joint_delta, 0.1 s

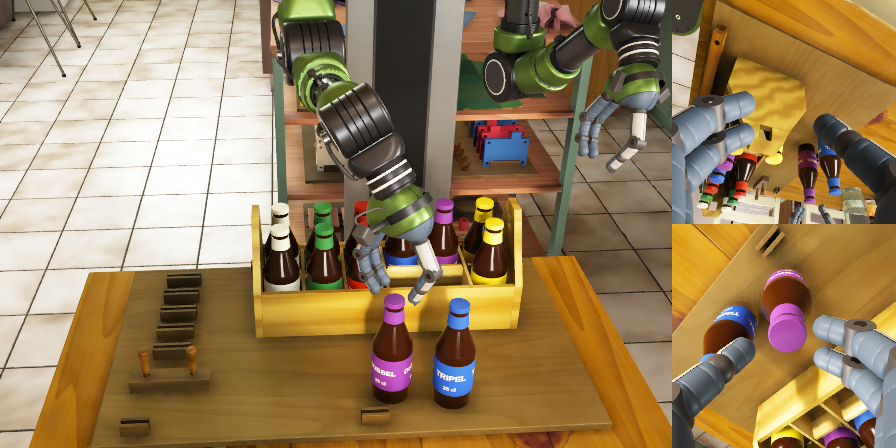R joints -15 42 59 28 -71 135, 720 6 957, 0 0 -100, -52 -85 0, 38, tips 0 -28 145, 12 27 146, -12 27 146. L joints 29 -6 139 15 -91 -166, 424 322 1024, 17 -30 -94, 87 49 0, 39, tips 0 29 145, 12 -27 146, -12 -27 146. Torso joints 664. Base. Camera 1645 1 1599, -86 -7 -51, -8 100 0

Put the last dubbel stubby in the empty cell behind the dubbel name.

R500498470505528484492t500505500i500496500m500496500 L500500499500500500499t500500500i500500500m500500500 B500500500
